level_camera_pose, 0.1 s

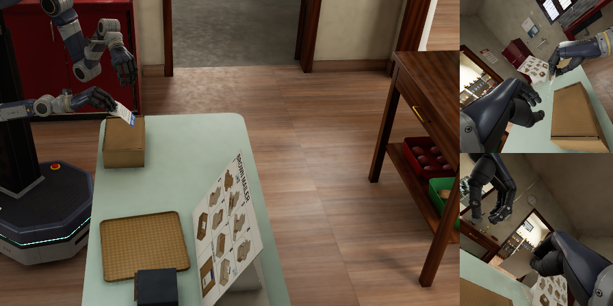R -377 1092 1693, 88 46 -8, 46 -88 4, 0, tips 16 41 124, 21 53 125, 4 51 125, -12 47 121, -28 49 109. L -359 1080 1837, 19 91 -38, -40 42 81, 16, tips 15 -32 125, 21 -63 126, 4 -63 125, -13 -63 122, -27 -65 109. Base. Camera 2054, 2 60 80, 100 -4 0
R406773673588546492546412504000t500500500i500500500m500500500r500500500l500500500 L410770709519591462460542581016t500500500i500500500m500500500r500500500l500500500 B500500500

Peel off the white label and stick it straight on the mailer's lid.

R406773673588546492546411504000t499504499i500497499m500497498l500501500 L410770709519591462460542582016m500501501 B491513500
